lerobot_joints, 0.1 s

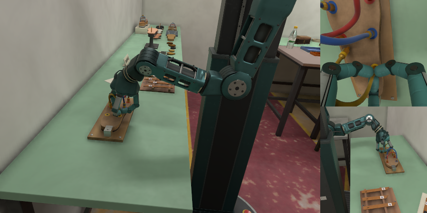R joints 88 5 102 -30 -65 -134, 38 -428 42, -4 -22 -98, 63 75 -19, 5, tips 0 -9 136, 9 5 137, -11 6 137. Torso joints 711. Base. Camera 757 -250 458, -89 -4 -46, -8 100 6
{"j1.pos": 88.1, "j2.pos": 5.1, "j3.pos": 102.4, "j4.pos": -29.9, "j5.pos": -65.3, "j6.pos": -134.3, "grip.pos": 4, "thumb_x.pos": 0.0, "thumb_y.pos": -9.2, "thumb_z.pos": 136.1, "index_x.pos": 9.1, "index_y.pos": 5.3, "index_z.pos": 136.9, "middle_x.pos": -11.2, "middle_y.pos": 6.5, "middle_z.pos": 136.7, "t1.pos": 710.9, "forward.pos": 0.0, "left.pos": 0.0, "turn_left.pos": 0.0}

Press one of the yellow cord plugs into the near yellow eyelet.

{"j1.pos": 87.9, "j2.pos": 5.4, "j3.pos": 101.3, "j4.pos": -30.6, "j5.pos": -64.4, "j6.pos": -133.5, "grip.pos": 7, "thumb_x.pos": 0.0, "thumb_y.pos": -18.8, "thumb_z.pos": 136.1, "index_x.pos": 14.6, "index_y.pos": 8.8, "index_z.pos": 134.8, "middle_x.pos": -15.2, "middle_y.pos": 8.5, "middle_z.pos": 134.7, "t1.pos": 710.8, "forward.pos": 0.0, "left.pos": 0.0, "turn_left.pos": 0.0}
